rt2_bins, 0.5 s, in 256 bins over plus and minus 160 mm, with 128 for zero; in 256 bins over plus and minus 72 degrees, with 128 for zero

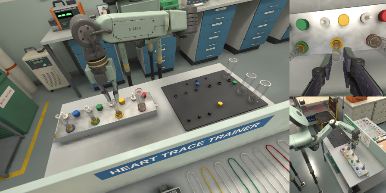R 648 -243 169, 0 0 -100, 11 99 0, 20. Base. Camera 1040 -175 521, -69 11 -71, 26 96 -11

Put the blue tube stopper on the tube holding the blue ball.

0 115 202 149 128 129 127 184 128 128 128
